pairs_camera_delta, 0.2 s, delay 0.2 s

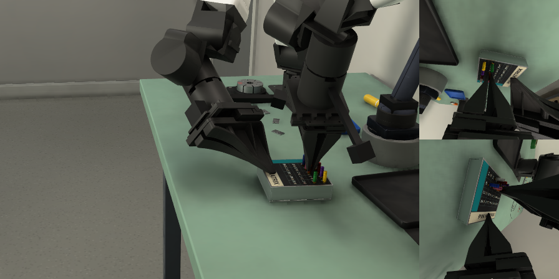R 87 40 850, 42 80 -43, 52 -60 -61, 0. L 146 34 840, -8 70 71, -99 2 -13, 4. Camera 397, 3 -92 -39

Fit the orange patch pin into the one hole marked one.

R: position x=+0 y=+0 z=+0 | L: position x=+0 y=-14 z=-6 rotation rx=+0.1 ry=+0.1 rz=-0.1 grip=-4
